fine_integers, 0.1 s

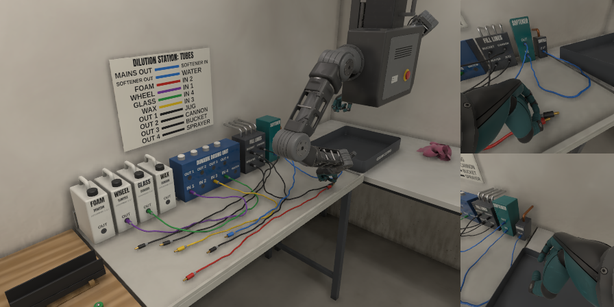R 303 -305 255, -22 41 -89, 98 10 -20, 11, tips 17 29 106, 18 65 108, 7 43 74, -10 40 66. L 126 63 38, -1 -40 -92, -100 5 -1, 0, tips 17 -40 106, 20 -51 108, 7 -44 69, -10 -41 61. Base. Camera -599 1339 789, 68 -62 -39, -68 -73 -3
30316,-30462,25469,-18383,-19474,-2068,1058,1685,2867,10609,1755,6525,10788,655,4326,7381,-992,4035,6591,12591,6308,3773,19476,-20424,4084,0,1727,-3964,10623,1993,-5127,10805,658,-4377,6858,-990,-4137,6059,0,0,0

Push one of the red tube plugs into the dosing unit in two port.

30307,-30557,25483,-18361,-19494,-2048,1073,1652,2880,10602,1756,6509,10788,655,4331,7397,-993,4046,6568,12792,4875,3273,20234,-19787,4239,177,1727,-3265,10623,1893,-6027,10805,658,-4377,7458,-990,-4037,6559,5,0,0
